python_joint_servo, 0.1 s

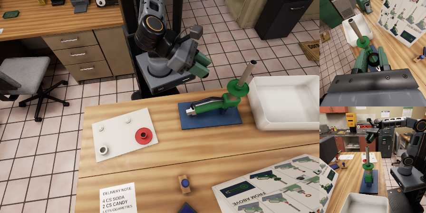R joints 24 -12 107 62 72 93, 451 -2 344, 58 66 -47, 75 -66 1, 28. Torso joints 428. Base. Camera 730 -246 741, -46 15 -87, 39 92 -5
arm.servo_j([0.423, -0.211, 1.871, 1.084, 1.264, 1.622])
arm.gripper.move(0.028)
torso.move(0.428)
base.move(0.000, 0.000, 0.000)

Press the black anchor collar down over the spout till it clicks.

arm.servo_j([0.266, -0.217, 1.802, 1.043, 1.162, 1.771])
arm.gripper.move(0.019)
